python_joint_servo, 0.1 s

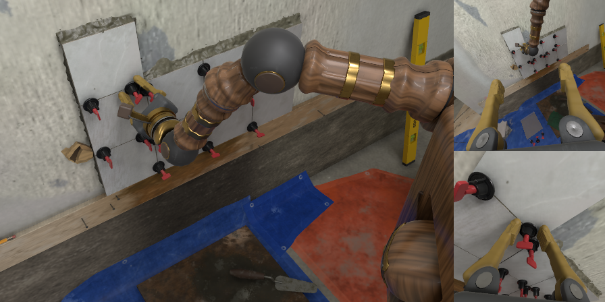R joints 105 -3 -8 76 -128 -65 -51, 670 -408 730, 70 -71 0, -58 -58 57, 32. L joints 131 40 9 136 93 -55 -14, 378 101 795, 40 -92 -7, -92 -39 -7, 100. Torso joints 157. Camera 303 345 1373, 15 -68 -72, -98 -20 0
right.servo_j([1.838, -0.058, -0.146, 1.330, -2.229, -1.127, -0.885])
right.gripper.move(0.032)
left.servo_j([2.286, 0.694, 0.149, 2.368, 1.619, -0.954, -0.253])
left.gripper.move(0.100)
torso.move(0.157)

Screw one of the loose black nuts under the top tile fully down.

right.servo_j([1.843, -0.038, -0.119, 1.332, -2.251, -1.144, -0.749])
